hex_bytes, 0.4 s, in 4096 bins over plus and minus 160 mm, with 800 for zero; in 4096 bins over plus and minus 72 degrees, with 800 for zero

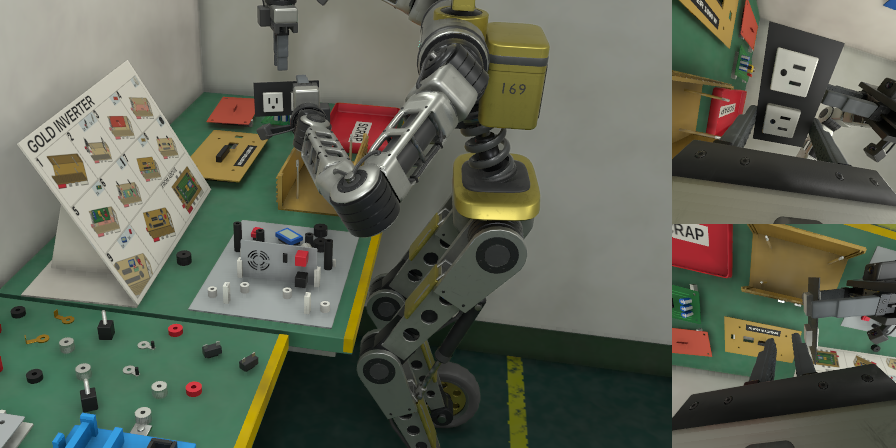R -99 451 1517, 0 100 0, 26 0 -97, 23. L -54 512 1472, -13 1 99, -3 -100 1, 71. Base. Camera 710, 2 48 88, 100 -3 0

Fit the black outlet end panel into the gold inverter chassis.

8389C67D37FC8018B4CA97F07F78407E680282472A800800800
